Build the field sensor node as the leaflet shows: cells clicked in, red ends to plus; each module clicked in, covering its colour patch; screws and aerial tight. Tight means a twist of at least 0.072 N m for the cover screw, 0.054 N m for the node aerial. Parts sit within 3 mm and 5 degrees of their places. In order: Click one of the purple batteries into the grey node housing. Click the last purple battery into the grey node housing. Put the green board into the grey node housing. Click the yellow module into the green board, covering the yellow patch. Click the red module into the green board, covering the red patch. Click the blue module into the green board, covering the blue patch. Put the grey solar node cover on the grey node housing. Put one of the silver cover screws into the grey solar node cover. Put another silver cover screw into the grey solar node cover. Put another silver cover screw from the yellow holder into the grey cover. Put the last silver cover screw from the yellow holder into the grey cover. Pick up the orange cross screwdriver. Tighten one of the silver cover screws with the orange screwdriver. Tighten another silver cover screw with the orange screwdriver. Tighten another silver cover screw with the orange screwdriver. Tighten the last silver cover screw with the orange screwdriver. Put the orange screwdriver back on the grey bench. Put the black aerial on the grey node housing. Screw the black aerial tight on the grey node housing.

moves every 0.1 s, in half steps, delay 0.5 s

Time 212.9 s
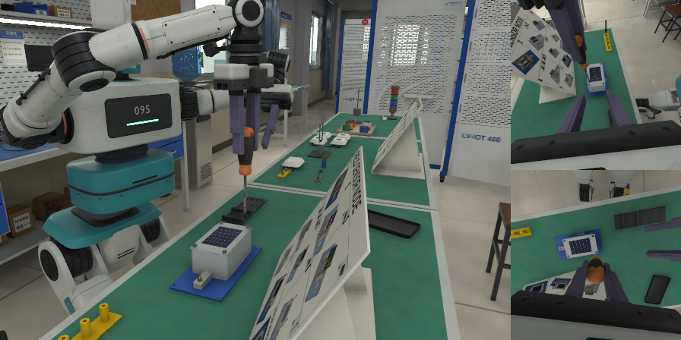C517 R495546440500600499556500583032e427501418 L499550472476571434406500534046e514529587

R500500500500498500500
hold
hold
R498506501
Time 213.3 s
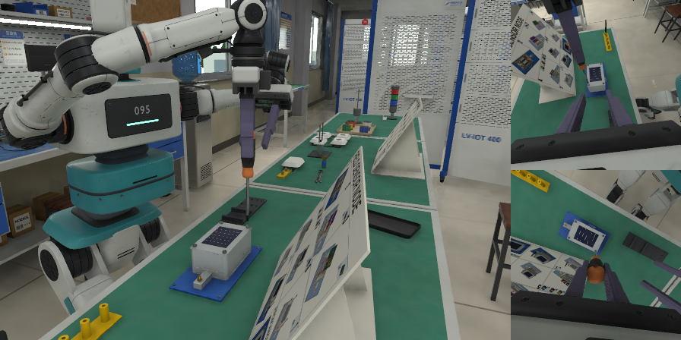C517 R496547439500600500503500600032e428502418 L499550472476571434406500534046e514529587

R498514501
R500518500
R502516499500508500500
R500510500501548502500
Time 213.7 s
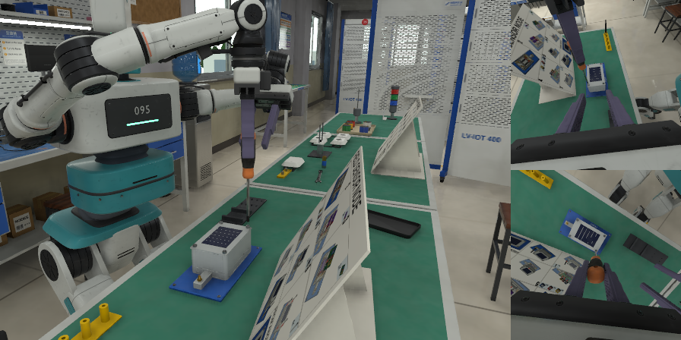C517 R496547439501600500501500600032e427502418 L499550472476571434406500534046e514529587

R502510499501592502500
R502508499501612502500
R499508498500614500500e493488500
R499508498502614499500e492486499
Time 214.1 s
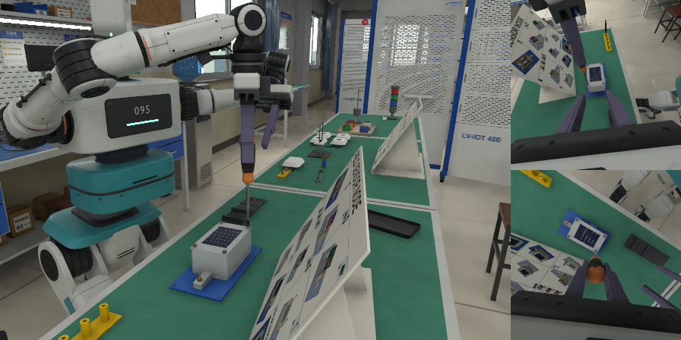C517 R496550439501600500502500600032e427504417 L499550472476571434406500534046e514529587

R499508498502616499500e493488500
R500508500501616502500e494488505
R500508500501616502500
R498508501500616500500
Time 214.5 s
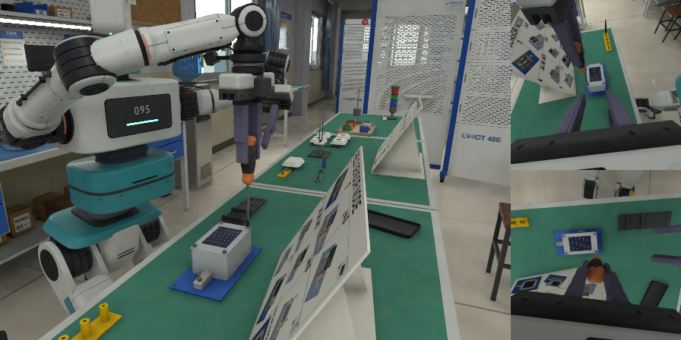C517 R496550439500600499565500576032e427503418 L499550472476571434406500534046e514529587

R498508501502614499500
R500508500502614499500
R500508500503616500500
R501508502503616500500e494484509
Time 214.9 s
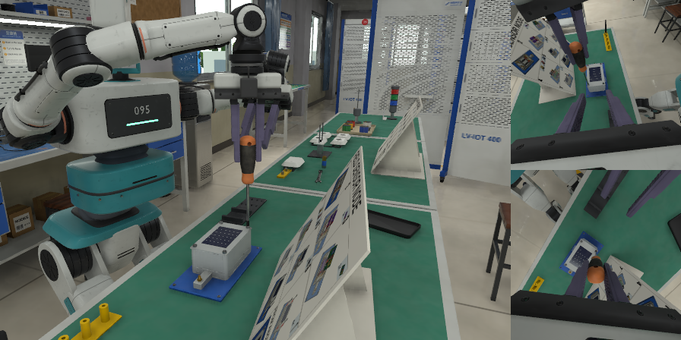C517 R496550439500600499600500498032e425499418 L499550472476571434406500534046e514529587

R500508503500616500500
R501508504500614500500
R501508502500614500500
R501508502502616499500
